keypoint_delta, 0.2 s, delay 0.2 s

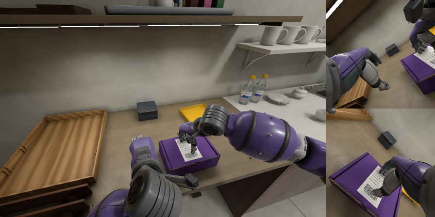R 102 439 366, 9 100 -3, -45 7 89, 56, tips 15 11 124, 21 82 126, 4 82 125, -12 83 122. L -53 373 262, -11 91 39, 29 41 -87, 70, tips 14 -4 125, 21 -89 126, 4 -89 125, -12 -89 122. Base. Camera 532, 0 57 82, 100 0 0

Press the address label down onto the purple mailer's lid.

R524501513456498481458498472t500500500i500500500m500501500r500500500 L500500500502502496499499504t500500500i500500500m500500500r500500500 B500500500
